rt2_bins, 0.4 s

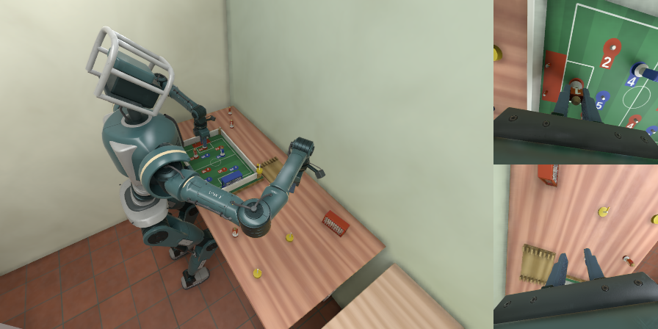R 459 -389 209, 1 0 -100, -84 -54 -1, 32. L 329 210 60, 0 0 -100, -1 -100 0, 21. Base. Camera -18 -766 925, 39 58 -72, 84 -54 1

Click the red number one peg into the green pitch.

0 128 128 128 128 128 128 181 128 128 134 128 128 128 255 128 128 128
